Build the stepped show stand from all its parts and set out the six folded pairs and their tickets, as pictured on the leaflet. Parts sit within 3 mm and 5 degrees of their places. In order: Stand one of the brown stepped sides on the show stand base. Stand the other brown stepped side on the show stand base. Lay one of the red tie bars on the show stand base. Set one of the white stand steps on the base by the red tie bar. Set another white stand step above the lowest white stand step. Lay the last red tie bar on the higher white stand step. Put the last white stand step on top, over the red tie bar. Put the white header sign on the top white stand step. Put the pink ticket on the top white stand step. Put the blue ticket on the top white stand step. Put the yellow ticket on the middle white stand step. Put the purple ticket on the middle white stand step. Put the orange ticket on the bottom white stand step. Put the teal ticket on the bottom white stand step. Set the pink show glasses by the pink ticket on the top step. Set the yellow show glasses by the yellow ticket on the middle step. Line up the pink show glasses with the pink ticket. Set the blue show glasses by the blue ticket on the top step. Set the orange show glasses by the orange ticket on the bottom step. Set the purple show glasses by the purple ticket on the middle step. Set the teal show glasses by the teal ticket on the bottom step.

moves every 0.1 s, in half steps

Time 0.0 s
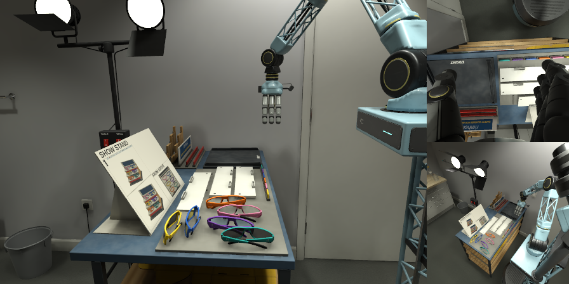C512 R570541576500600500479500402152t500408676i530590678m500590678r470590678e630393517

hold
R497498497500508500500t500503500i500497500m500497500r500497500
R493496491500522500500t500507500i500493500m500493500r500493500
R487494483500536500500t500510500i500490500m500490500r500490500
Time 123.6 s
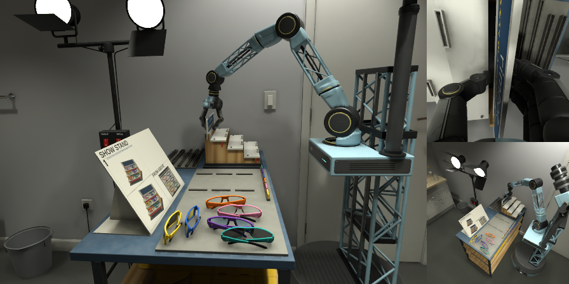C512 R494557638487599501401487511018t500478676i530520678m500520678r470520678e593437587

R502414501
R504404495500502500500
R507402486500504500500
R523432461500510500500t500503500i500497500m500497500r500497500
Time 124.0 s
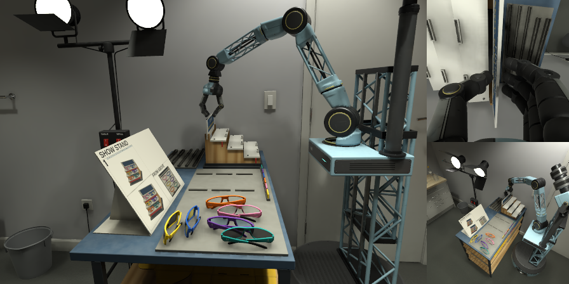C512 R495537637486599502402486512018t500478676i530520678m500520678r470520678e600432582

R543486429499524497500t500505498i500498499m500497499r500497499
R557528404499532497500t500501500i500499500m500499500r500499500
R559546398501534498500t500502500i500499500m500499500r500499500
R559552402499534497500t500509497i500495499m500495499r500495499
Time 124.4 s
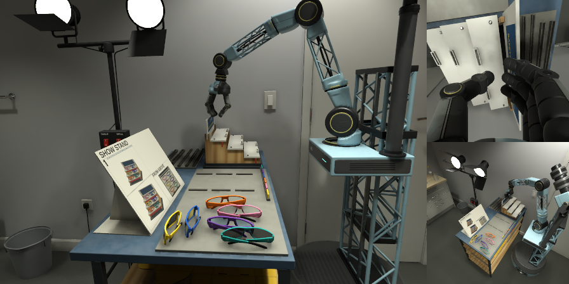C512 R506540618488599505406487533013t500481675i530518678m500518678r470518678e611426570

R557556404497534497500t500499500i500501500m500501500r500501500
R556556405499532497500t500505498i500497499m500497499r500497499
R553556409499530497500t500496502i500501501m500501501r500501501
R547554419499526497500
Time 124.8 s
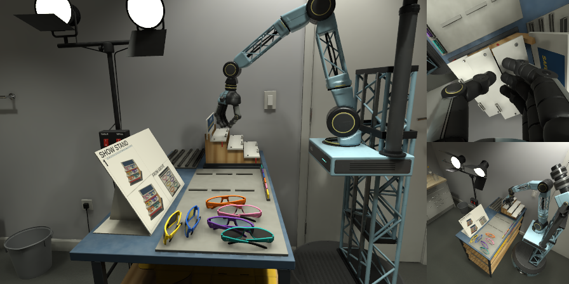C512 R518552598490599507417488555007t500485674i530516677m500515677r470515677e618423562

R538548437499522497500
R528544453498516499500
R521540465498510499500
R514530480
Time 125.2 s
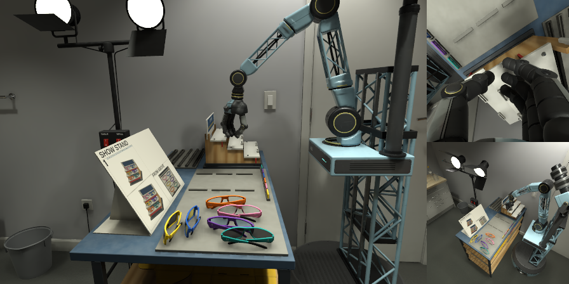C512 R525563587492599508425489565011t500482676i530517678m500516678r470516678e619423560

R505514491498502499500
hold
hold
hold
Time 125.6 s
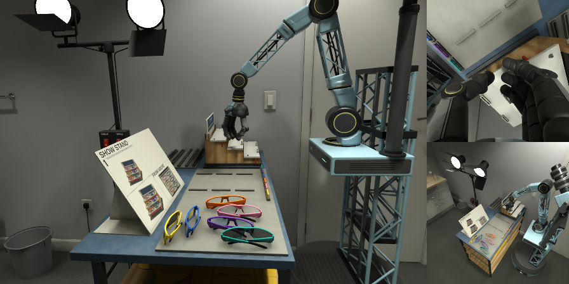C512 R526564585492599507426490566011t500482676i530517678m500516678r470516678e618423560

hold
B499500502
B497500511
R501500498 B495500523
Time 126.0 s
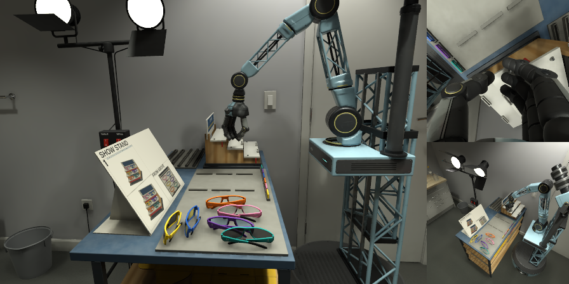C512 R526564583492599506424490564011t500482676i530517678m500516678r470516678e619423559

R499500496 B492500536
B490500547
R501498498 B488499556
R501498498500498500500 B486499563
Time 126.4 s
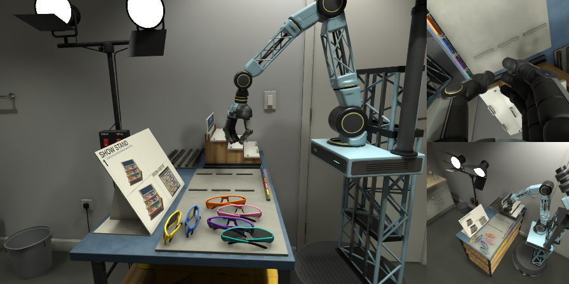C512 R527564561491599505415490552011t500482676i530517678m500516678r470516678e622423553

B484499567
B483499570
B484499571
B484499569
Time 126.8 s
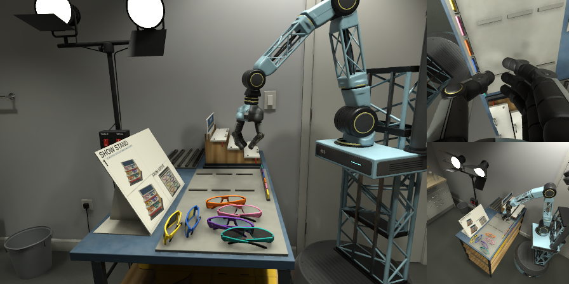C512 R535564533490599503406490532011t500482676i530517678m500516678r470516678e630423545

B485499565
B486499560
B488499552
B491499542
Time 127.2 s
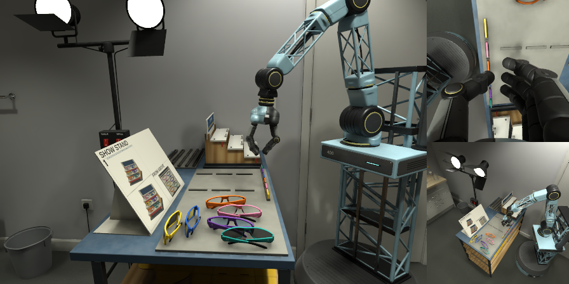C512 R546564511490599502402490515012t500482676i530517678m500516678r470516678e637423540

R499500502 B493500530
B496500519
R499500504
R497500503500502500500
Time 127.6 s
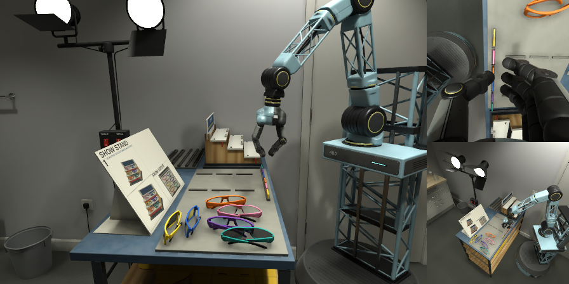C512 R549564506490599501401490511012t500482676i530517678m500516678r470516678e640423538

hold
hold
hold
hold
R500504500
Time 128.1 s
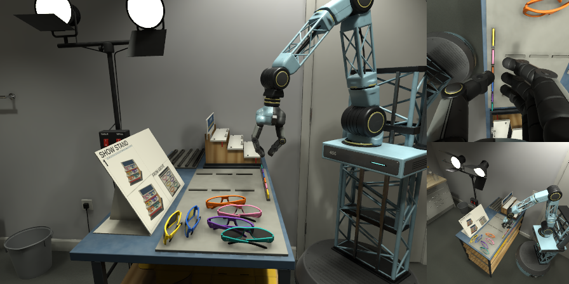C512 R549564506490599501401490512012t500482676i530517678m500516678r470516678e640423538

R499514502
R499554502
R502592501
R500608500
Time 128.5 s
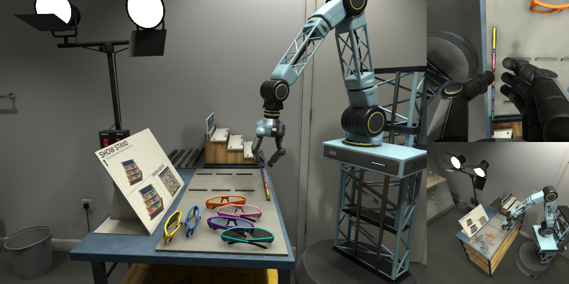C512 R549579506490600501401490512012t500482676i530517678m500516678r470516678e632425536

R502600501500498500500
R502578501
R502554501
R501526503
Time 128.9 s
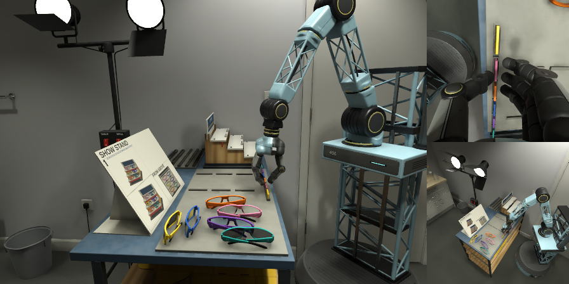C512 R549594507490600501401490511012t500482676i530517678m500516678r470516678e618430530

hold
R500500500
hold
hold
hold
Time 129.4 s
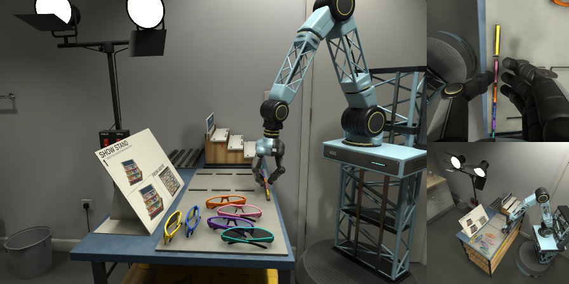C512 R549594507490599501401490511012t500482676i530517678m500516678r470516678e618431530

R500510500
R500524500
R498528499
R500524500
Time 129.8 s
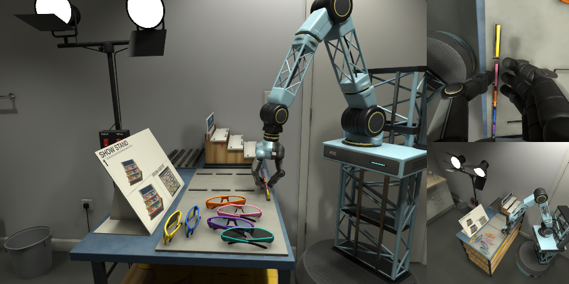C512 R549598507490600501401490511012t500482676i530517678m500516678r470516678e614433528

R500514500
R500506500
hold
Rt500502500i500498500m500498500r500498500
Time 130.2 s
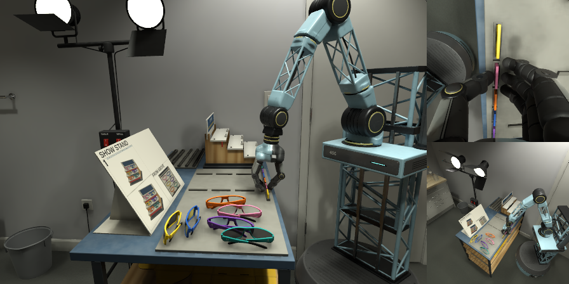C512 R549600507490599501401490511011t500482676i530517678m500516678r470516678e613433528

Rt500505500i500495500m500495500r500494500
Ri500495500m500495500
Rt500505500i500495500m500494500r500494500
Rt500499500i500495500m500494500r500494500
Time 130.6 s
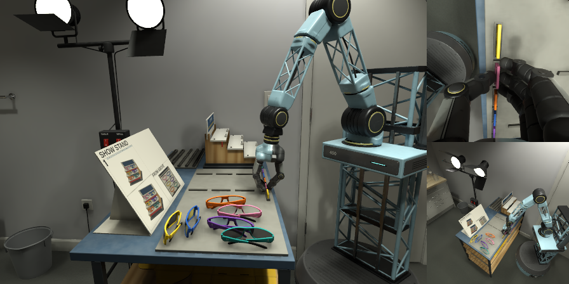C512 R549600507490599501401490511003t500485676i530511678m500511679r470510679e613433528

Rt500501500i500499500m500499500r500499500
R500500500t500505498i500499499m500499499r500499499
Rt500508496i500499498m500499498r500498498
R500498500t500509496i500497498m500497498r500497498
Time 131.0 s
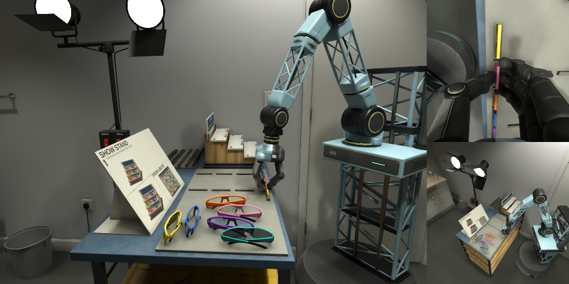C512 R549600507490599501401490511001t500486675i530510677m500511678r470509678e613433528

R500484500
R500470500t500507498m500496499
R500464500
R500470500
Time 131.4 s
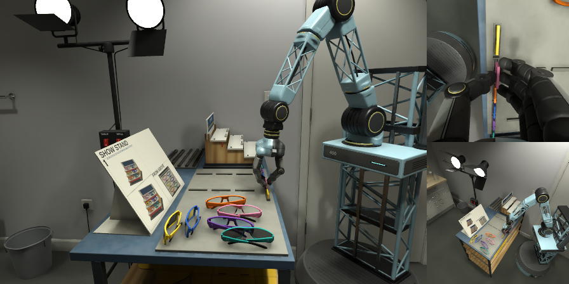C512 R549594507490599501401490511001t500487676i530510677m500511678r470509678e617431530

R498482499
R500494500
hold
hold
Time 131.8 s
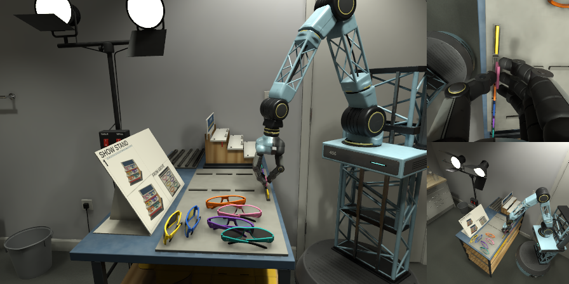C512 R549593507490599501401490511001t500487676i530510677m500511678r470509678e619430530

R496484518
R488468538
R480458567502500501500
R474458588504500499500
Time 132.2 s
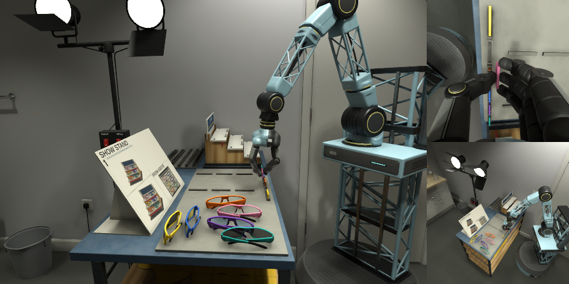C512 R546586517490599502401490511001t500487676i530510677m500511678r470509678e623428535

R470460600504500499500
R468460605504500501500
R467462607506500502500
R467462607
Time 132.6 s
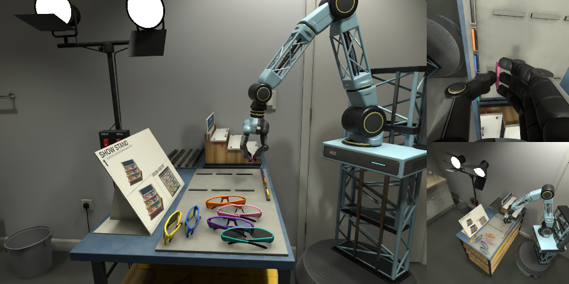C512 R539577541489599505401488510001t500487676i530510677m500511678r470509678e627426543

R469466608506500500500
R468466610506500500500
R467464607506500502500
R467464607506500502500
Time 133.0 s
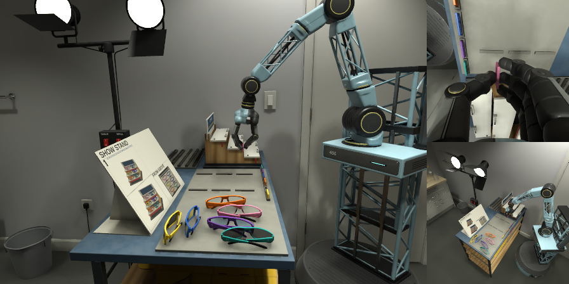C512 R532569564488599508401487510001t500487676i530510677m500511678r470509678e627426548

R467464607506502502500
R467466607506502500500
R469466608506500500500
R469466608506500502500e479508511
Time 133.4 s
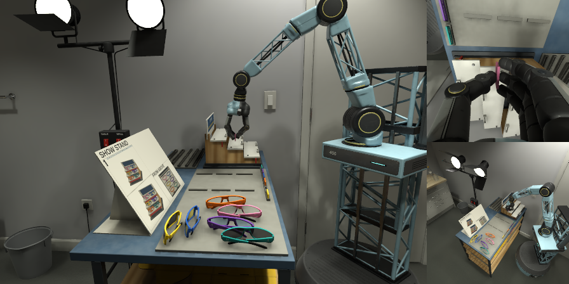C512 R525561588488599511401487510001t500487676i530510677m500511678r470509678e625427554

R470468606506500502500e472510507
R469472602e468514507
R471480590504500501500m500495498e469514510
R478490573506500502500e469514508
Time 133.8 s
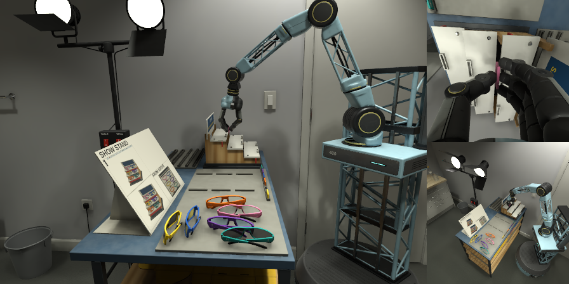C512 R518556609487598514401486509001t500487676i530510677m500511678r470509678e618430556

R484502556e472512507
R487512540e471512502
R494510523
hold
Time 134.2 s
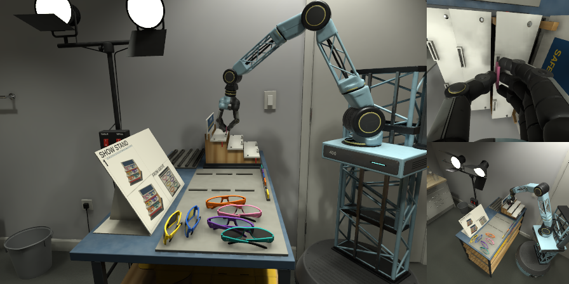C512 R516558617487598515401486509001t500487676i530510677m500511678r470509678e612432557

R501498498502500501500
hold
hold
hold
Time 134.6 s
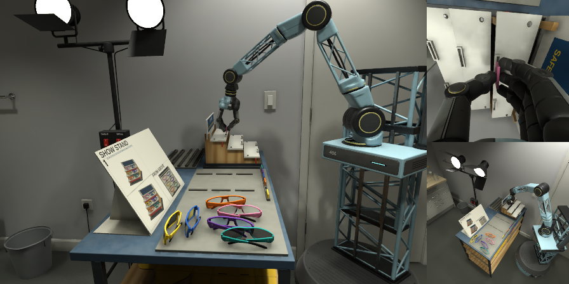C512 R516558617487598515402485509001t500487676i530510677m500511678r470509678e612432557

Re494502487
hold
Re491504484
hold
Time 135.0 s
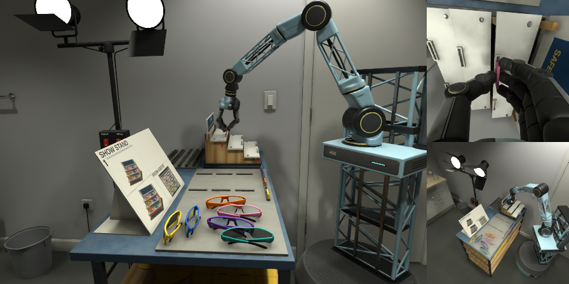C512 R516558617487598515402485509001t500487676i530510677m500511678r470509678e611433554

R499506497
R497510497
R496512499502498501500
R498510499
